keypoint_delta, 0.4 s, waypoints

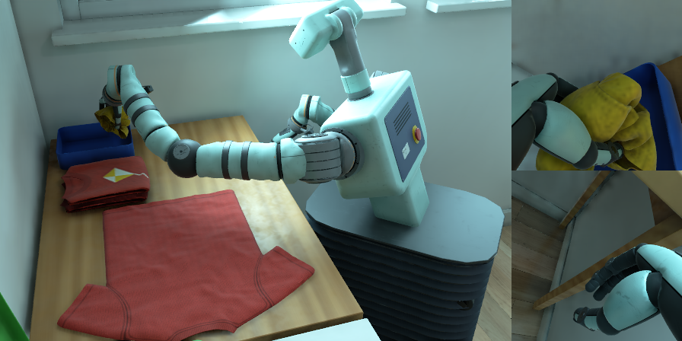R 89 863 1443, 10 99 -5, -98 10 14, 19, tips 13 24 105, 18 56 105, 4 55 105. L -411 657 1299, -6 100 7, 72 9 -69, 21, tips 13 -17 105, 18 -52 105, 4 -51 105. Base. Camera 1536, 0 53 85, 100 0 0

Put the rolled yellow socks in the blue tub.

R500500500496501500504500499t500500500i500500500m500500500 L486508500494501504500501497t500499500i500501500m500501500 B500500500
